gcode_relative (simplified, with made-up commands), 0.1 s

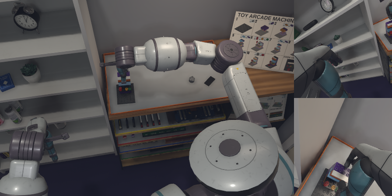R 809 52 141, -11 4 -99, 90 -42 -12, 27, tips 24 25 134, 25 92 135, 9 54 93. L 561 473 274, 0 0 -100, -100 0 0, 119, tips 21 14 152, 30 -130 154, 6 -130 154. Camera 28 340 1183, 49 -26 -83, -47 -88 0

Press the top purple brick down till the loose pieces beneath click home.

T1 G91 G1 X-2.1 Y0.6 Z-0.6 A0.0 B0.0 C0.0 S27.9
